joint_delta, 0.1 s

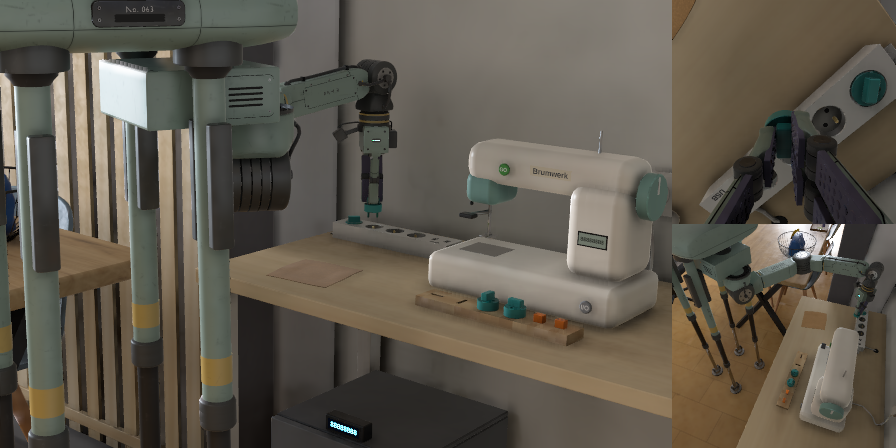R joints -74 95 82 69 -92 -100 30, 705 402 117, 0 -1 -100, 42 91 -1, 11. Torso joints 600. Base. Camera -487 -1468 589, 49 84 -24, 86 -51 1

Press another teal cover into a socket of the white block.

R556499512378522513577489
